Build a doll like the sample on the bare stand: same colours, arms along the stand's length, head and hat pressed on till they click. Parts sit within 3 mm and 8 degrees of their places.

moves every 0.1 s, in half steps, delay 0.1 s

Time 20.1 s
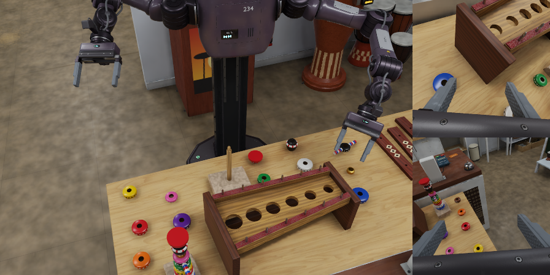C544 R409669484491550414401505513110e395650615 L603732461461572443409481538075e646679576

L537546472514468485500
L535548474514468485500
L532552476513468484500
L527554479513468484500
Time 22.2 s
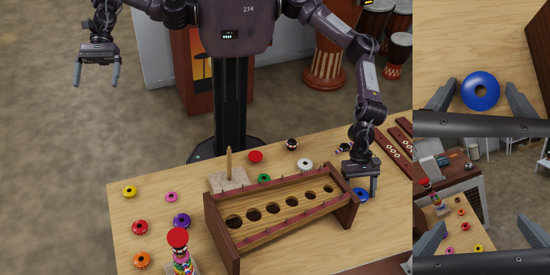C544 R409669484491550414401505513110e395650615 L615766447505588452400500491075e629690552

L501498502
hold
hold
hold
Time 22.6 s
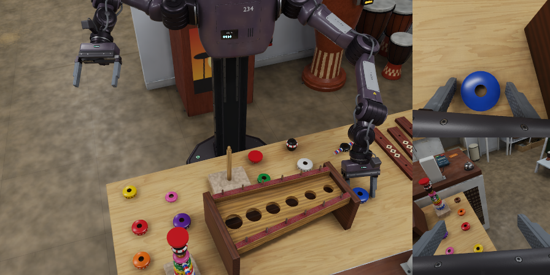C544 R409669484491550414401505513110e395650615 L615766447505588452400500491075e629690552

hold
hold
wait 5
L501496504
hold
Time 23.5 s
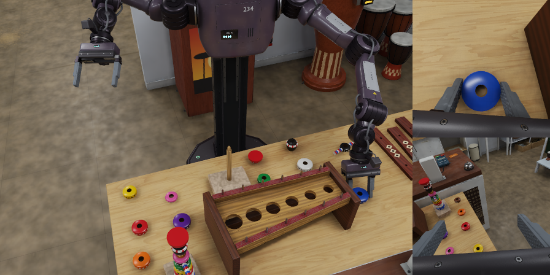C544 R409669484491550414401505513110e395650615 L615766447505588452400500491056e629690552

hold
hold
L499468503
L498434501498502501500
L494408502498506501500
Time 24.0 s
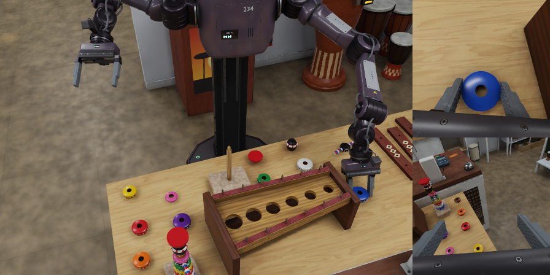C544 R409669484491550414401505513110e395650615 L615764447505588452400500491056e630689553

R501498504 L491398504500508500500
L486390505502508499500
L480392506502508499500
L473394506500508500500
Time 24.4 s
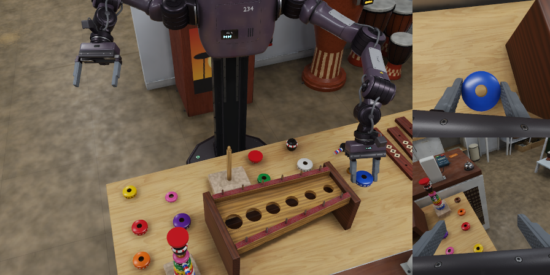C544 R409669484491550414401505513110e395650615 L613742447502587451400500496056e633682553

L466396506500508500500e494456480
L454398507500508500500e491442477
L445404511500508500500e490434478
L432414515501508502500e486430476
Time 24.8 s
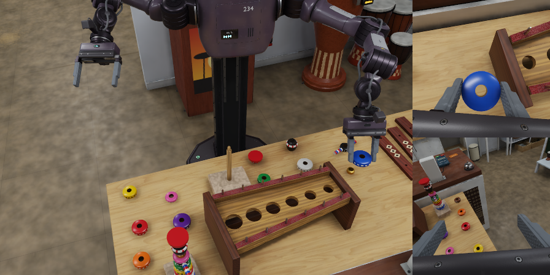C544 R409669484491550414401505513110e395650615 L605719448499587451400500502056e632672549

L422426514501508502500e479430476
L414438515500508500500e475436478
L405452517500508500500e468436478
L399468518500508500500e464438479
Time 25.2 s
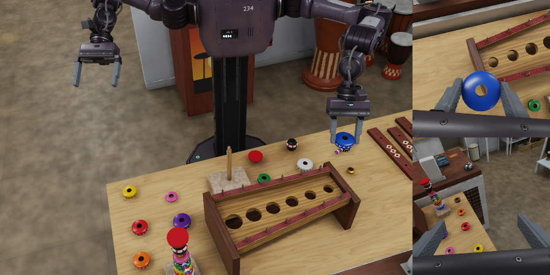C544 R409669484491550414401505513110e395649615 L588702451496587451400500508056e629657545

L394480519500508500500e458444478
L393492520500508500500e454446478
L394504519500508500500e448452477
L396512518500510500500e446470474
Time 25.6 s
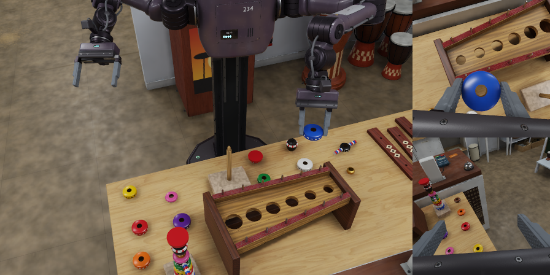C544 R408669484491550414401505513110e395650615 L565698455494587452401500514056e620644541

L395520521501510502500e444492468
L397526519499508503500
L399528518498508501500
L399534518500508500500
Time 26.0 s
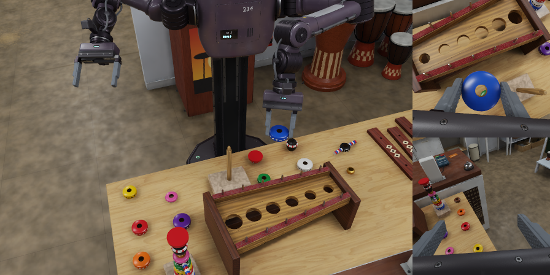C544 R408669484491550414401505513110e395650615 L541702458490588453402500521056e608640534

L401536519500508500500
L404538519498508501500
L410538518498508501500
L430530514
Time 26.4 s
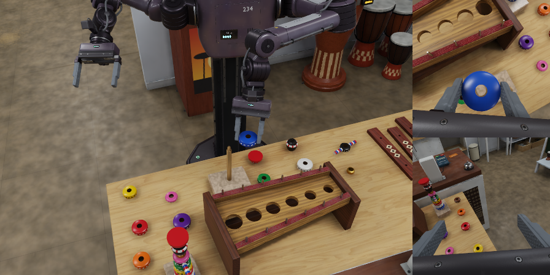C544 R408669484491550414401505513110e395650615 L518711462487587453404500527056e593643528

L449520511500502500500
L476508507500502500500
L496502505
hold
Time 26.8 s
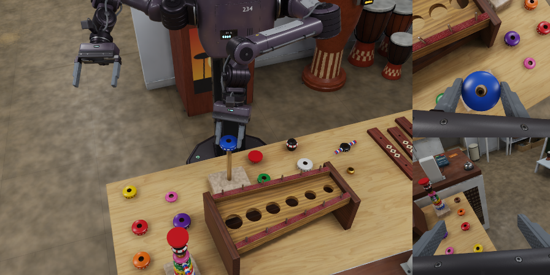C544 R408669484491550414401505513110e395650615 L506716464486588454404501529056e583646525

hold
hold
hold
L501504504
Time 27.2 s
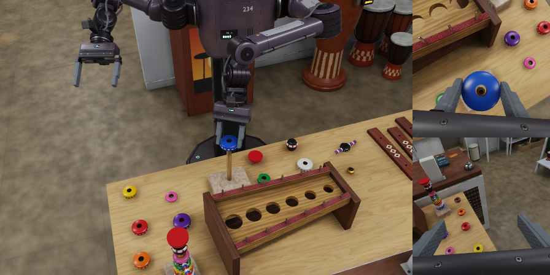C544 R409669484491550414401505513110e395650615 L507716464486587454404500529056e584646525

L502512506
L502520506
L502524503
L501530502
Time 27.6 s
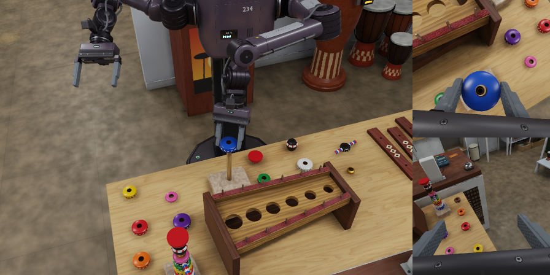C544 R408669484491550414401505513110e395650615 L506719464486588454404500529056e584647525

L501536502
L501550502e495522496
L501564502e495526496
L501570502
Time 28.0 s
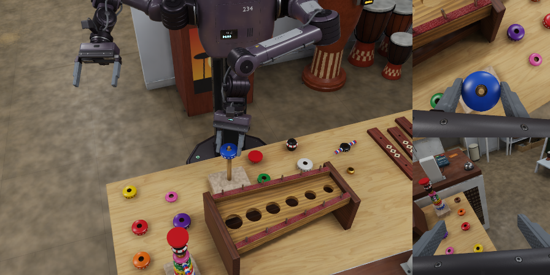C544 R409669484491550414401505513110e395650615 L506729464486587454404500529056e583653524

L501570502
L501570502
L501570502
L501570502
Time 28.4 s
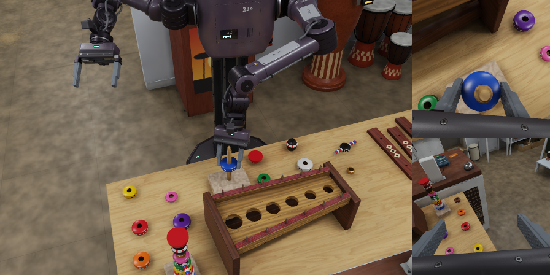C544 R409669484491550414401505513110e395650615 L506743464486588454404500529056e582659523

L501566502
L502544503
L502520503500500500519
hold
